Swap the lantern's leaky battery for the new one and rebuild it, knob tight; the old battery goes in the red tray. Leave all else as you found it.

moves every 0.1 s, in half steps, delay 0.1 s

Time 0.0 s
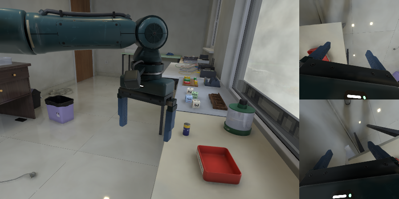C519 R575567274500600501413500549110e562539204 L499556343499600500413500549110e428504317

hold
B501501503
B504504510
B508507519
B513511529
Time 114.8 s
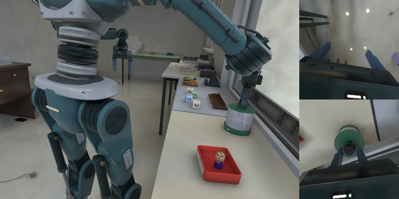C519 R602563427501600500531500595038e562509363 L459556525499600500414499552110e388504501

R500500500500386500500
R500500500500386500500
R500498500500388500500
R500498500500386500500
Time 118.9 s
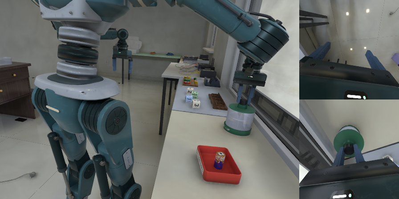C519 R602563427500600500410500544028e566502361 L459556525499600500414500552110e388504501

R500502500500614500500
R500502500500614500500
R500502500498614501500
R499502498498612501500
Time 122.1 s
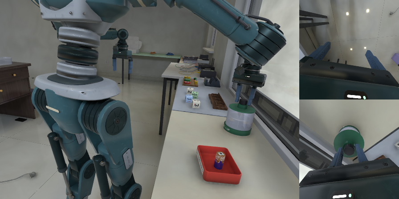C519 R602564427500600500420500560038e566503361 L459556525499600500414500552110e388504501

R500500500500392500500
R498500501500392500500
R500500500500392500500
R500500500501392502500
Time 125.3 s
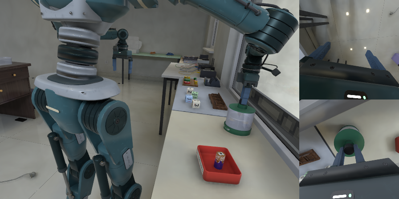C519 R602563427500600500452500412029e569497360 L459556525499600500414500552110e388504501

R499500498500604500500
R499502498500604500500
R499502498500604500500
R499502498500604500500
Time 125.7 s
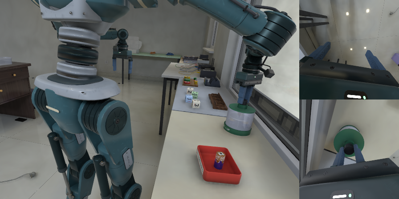C519 R602563427500600500404500471029e568499361 L459556525499600500414500552110e388504501

R499502498500604500500
R499502498500604500500
R499502498500604500500
R499502498500604500500
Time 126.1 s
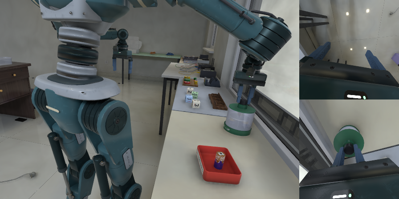C519 R602563427500600500407500537029e567501361 L459556525499600500414500552110e388504501

R499502498498606501500
R499502498498606501500
R499502498500604500500
R499502498500604500500
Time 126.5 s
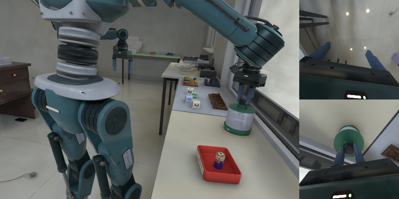C519 R602563427500600500459500591029e565505362 L459556525499600500414500552110e388504501

R498502499498604501500
R498502499498604501500
R498502499498604501500
R498504499498600501500
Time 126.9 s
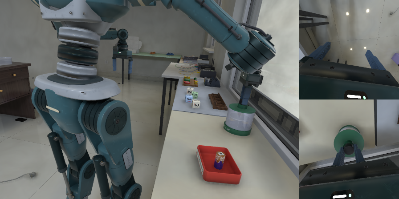C519 R602563427500600500534500594029e562509363 L459556525499600500414500552110e388504501

R498506501498578501500
R498510501498554501500
R498512501500542500500
R498516501500538500500
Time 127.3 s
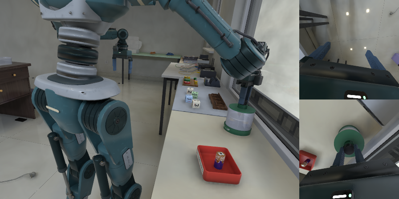C519 R602563427500600500580500560029e559513366 L459556525500600500414500552110e388504501

R498516501500538500500
R498516501500538500500e495508503
R498516501500538500500
R498516501501538502500
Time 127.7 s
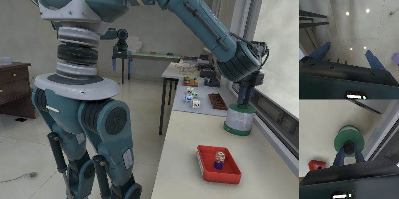C519 R602563427501600500594499534029e558515367 L459556525500600500414500552110e388504501

R500516500499540502500
R500516500499538502500
R498516501500526500500
R498514501500512500500
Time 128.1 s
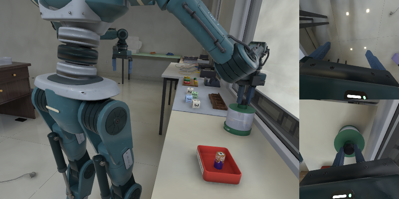C519 R602564427500600500600500508029e557517368 L459556525500600500414500552110e388504501

hold
R500514500
hold
hold
R500514500498512501500
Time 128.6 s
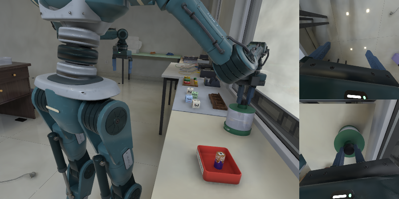C519 R602564427500600500600500504029e556517368 L459556525500600500414500552110e388504501

R500514500498522501500
hold
R500514500501506502500
hold
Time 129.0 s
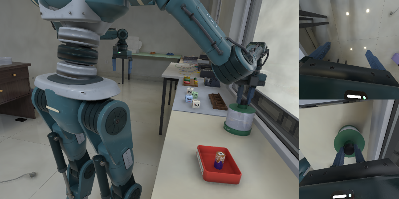C519 R602564427500600500600500494029e556518369 L459556525500600500414500552110e388504501

R500512500500502500500
hold
hold
R500508500500498500500
R500502500500498500521
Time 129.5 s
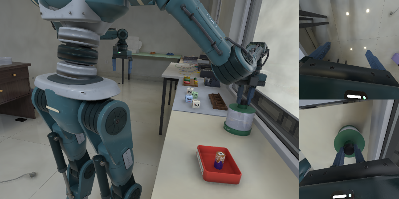C519 R602564427500600500600500493029e556518369 L459556525500600500414500552110e388504501

hold
R500500500500496500500
hold
hold
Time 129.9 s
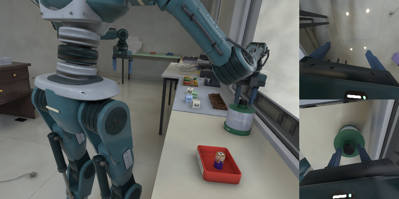C519 R602564427500600500600500495050e556518369 L459556525499600500414500552110e388504501

R501500502
R501498502
R500482500
R498462499
R487444497500494500500
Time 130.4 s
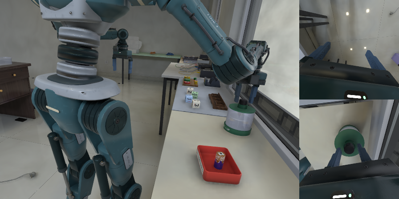C519 R602561427500600500600500495050e556518369 L459556525499600500414500552110e388504501

R471436493500488500500
R452450484500478500500
R437468480500472500500e498486447
R430480477499468502500e507470434
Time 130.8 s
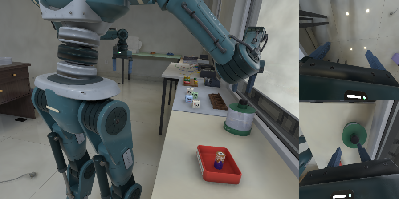C519 R595550425501600500600499507050e556516365 L459556525499600500414500552110e388504501

R428484478499466502500e511460433
R426486478501466502500e512452435
R426486478501468502500e508456444
R439488481501474502500
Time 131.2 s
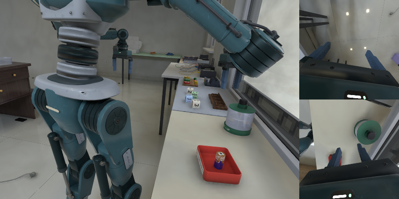C519 R579546420500600500595500531050e558508351 L459556525499600500414500552110e388504501

R457492487500480500500
R478496494
hold
R500500500499500502500
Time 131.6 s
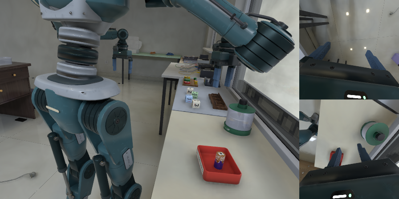C519 R571545417501600500591499542050e558505345 L459556525499600500414500552110e388504501

hold
hold
hold
hold
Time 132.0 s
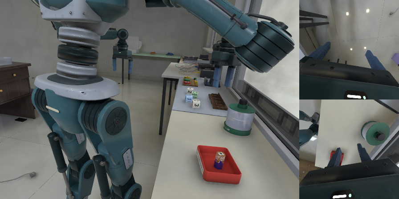C519 R571545417500600499591500542050e558505345 L459556525499600500414500552110e388504501

hold
hold
hold
hold
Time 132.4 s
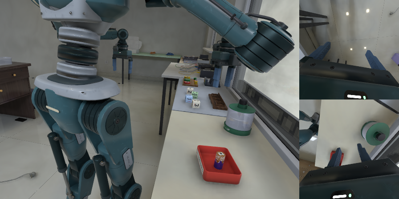C519 R572545417500600500591500542050e558505345 L459556525499600500414500552110e388504501

hold
hold
hold
hold
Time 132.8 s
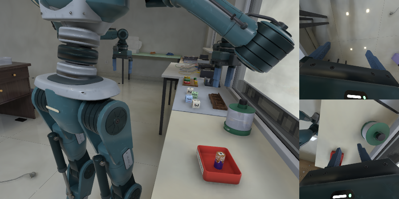C519 R572545417500600500591500542050e558505345 L459556525499600500414500552110e388504501

done
